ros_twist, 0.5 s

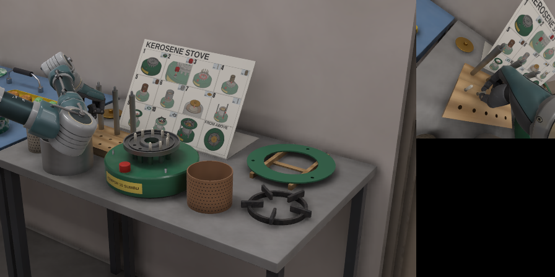R 575 -127 68, 0 0 -100, 98 -20 0, 0, tips 15 36 124, 17 54 126, 7 44 70, -9 40 62, -21 39 57. Base. Camera -745 -1508 840, 75 53 -40, 58 -81 1

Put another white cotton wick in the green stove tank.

twist: {linear: {x: -0.004, y: -0.010, z: 0.078}, angular: {x: 0.00, y: 0.00, z: 0.00}}
gripper: {position: 0.000}
thumb: {thumb_x: 0.000, thumb_y: 0.000, thumb_z: 0.000}
index: {index_x: 0.000, index_y: 0.000, index_z: 0.000}
middle: {middle_x: 0.000, middle_y: 0.000, middle_z: -0.005}
ring: {ring_x: -0.002, ring_y: 0.002, ring_z: -0.002}
little: {little_x: -0.001, little_y: 0.004, little_z: -0.006}
cmd_vel: {linear: {x: 0.000, y: 0.000}, angular: {z: 0.000}}
